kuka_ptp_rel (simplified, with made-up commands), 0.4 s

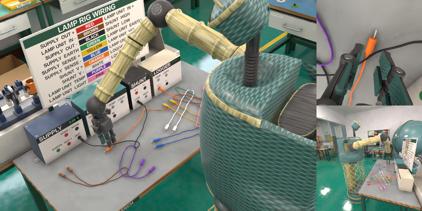R joints 108 8 44 95 -73 -53 -16, 718 38 834, 0 -11 -99, 100 -1 0, 30. Torso joints 700. Base. Camera -321 911 2064, 50 -61 -62, -81 -58 -8

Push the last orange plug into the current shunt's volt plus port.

PTP_REL {A1 -1.38, A2 -0.78, A3 -1.45, A4 -0.46, A5 -1.42, A6 1.87, A7 2.04}
